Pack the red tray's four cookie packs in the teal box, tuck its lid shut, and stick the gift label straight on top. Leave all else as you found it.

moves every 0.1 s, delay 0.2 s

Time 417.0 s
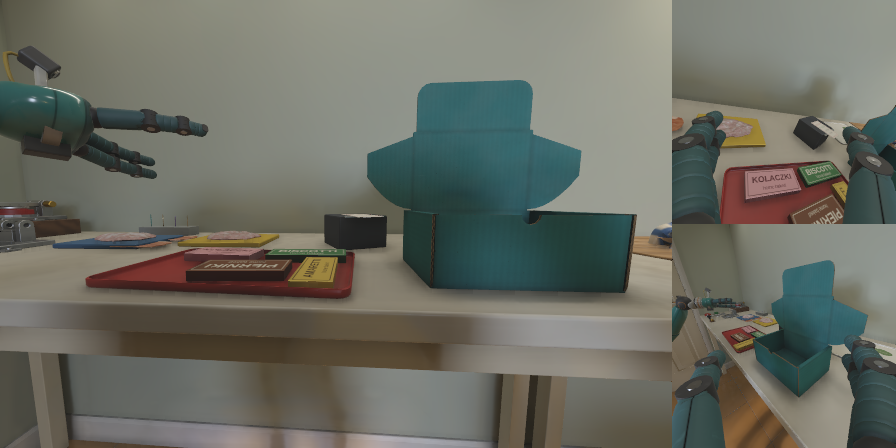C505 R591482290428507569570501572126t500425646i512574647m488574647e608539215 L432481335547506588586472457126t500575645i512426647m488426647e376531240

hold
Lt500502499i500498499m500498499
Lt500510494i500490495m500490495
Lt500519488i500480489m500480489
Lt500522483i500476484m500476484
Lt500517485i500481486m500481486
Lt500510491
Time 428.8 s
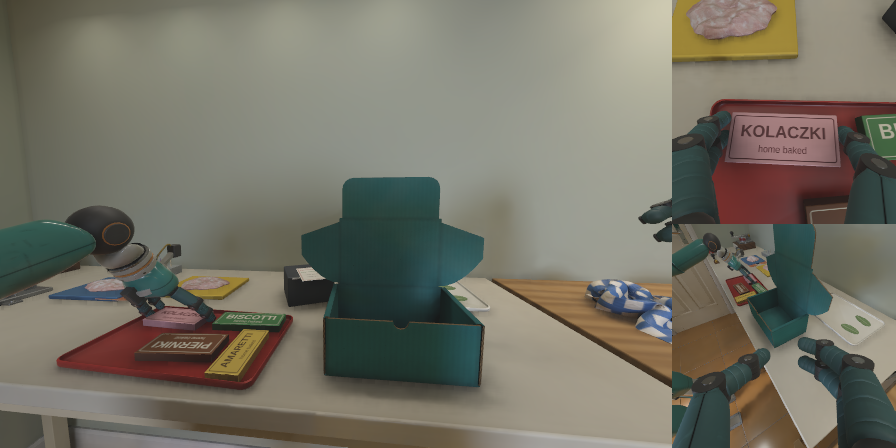C505 R583509304431553549557500582030t500476646i512523647m488523647e619525219 L415559362506582557598504483115t500567646i512435648m488433647e391529259

L512456494508500500500m500508502e492494498
L525454488509499499500t500494501i500502500m500509502e496497498
L540466481508499500500i500502500m500510502e505504500
L552480477505499500500e514510502
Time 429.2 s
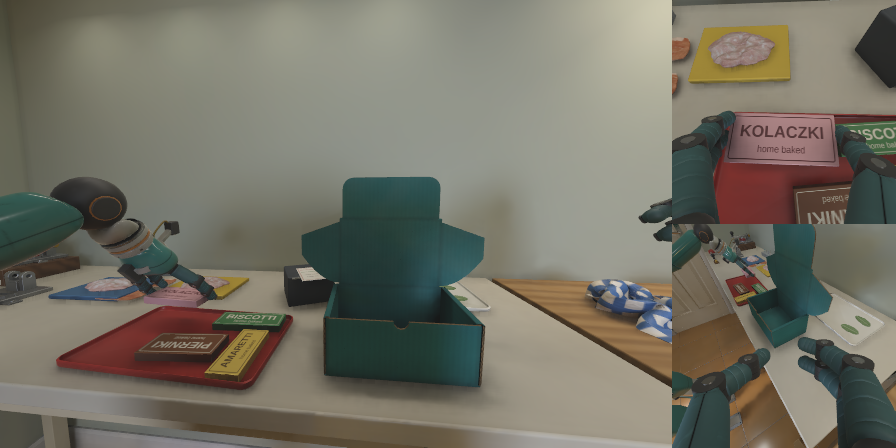C505 R583509304431553549557500582030t500476646i512523647m488523647e619525219 L418544360506576565599506484111t500564647i512439649m488433647e389528258

L557489474503499500500t500493501m500510502e520513505
L559490474504499500500e524512508
L559492473504498500500e528511509
L558491473503498499500e532509511
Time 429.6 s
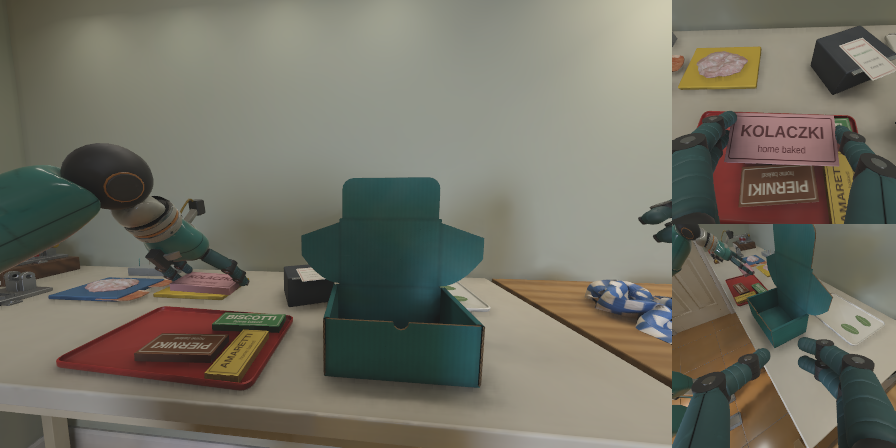C505 R583509304431553549557500582030t500476646i512523647m488523647e619525219 L440535350505570571599507487110t500564647i512440649m488434647e394531259

L558491474503499500500e536506513
L558494476502499500500e541504514
L561494482499499500500e549499518
L562497491494499500500e555492521
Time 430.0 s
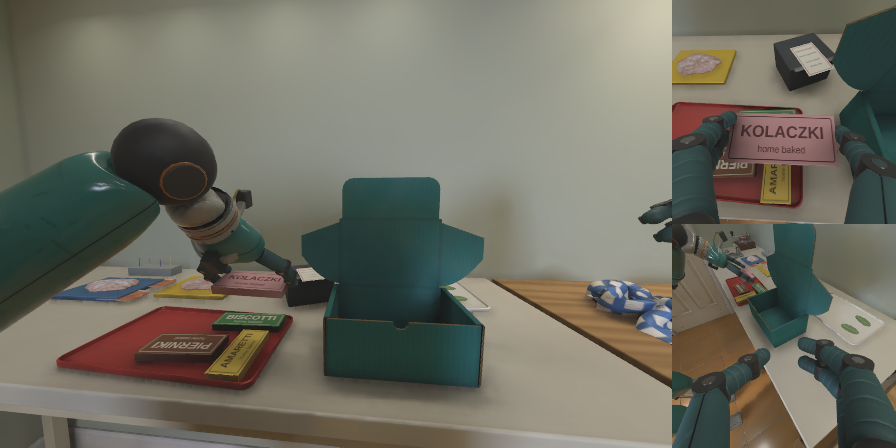C505 R583509304431553549557500582030t500476646i512523647m488523647e619525219 L466531338503566575599507490110t500564647i512440649m488434647e408535263

L564501499490499500500t500493501i500502500m500511502e560485521
L563503506487499500500e561478518
L561504509486499500500e561473514
L559504509486499500500e558470510
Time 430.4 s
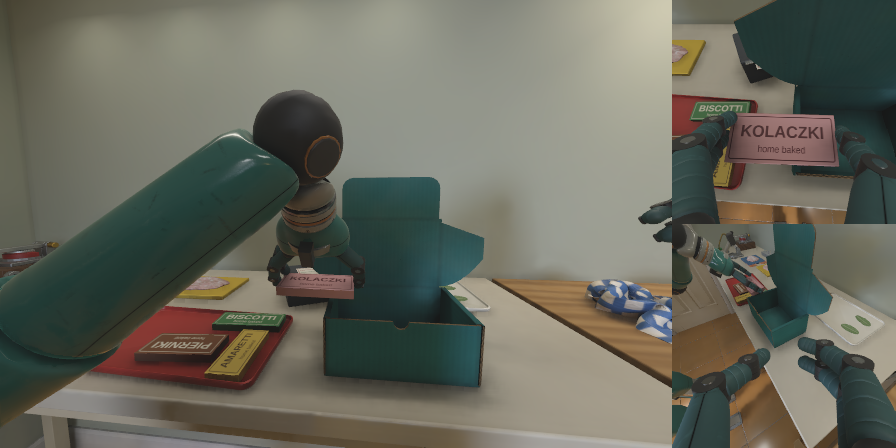C505 R583509304431553549557500582030t500476646i512523647m488523647e619525219 L493530335502574568599506491109t500564647i512441649m488434647e432532272

L548504508488499500500e547473506
L534503506492499499500e533479503
L518502503496500499500
hold
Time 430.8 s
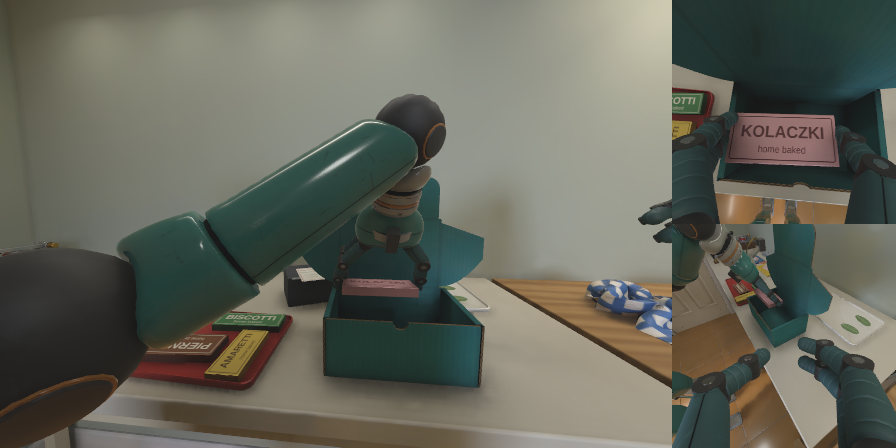C505 R583509304431553549557500582030t500476646i512523647m488523647e619525219 L518532338500586551600505492109t500564646i512442649m488434647e459517277

hold
hold
hold
hold
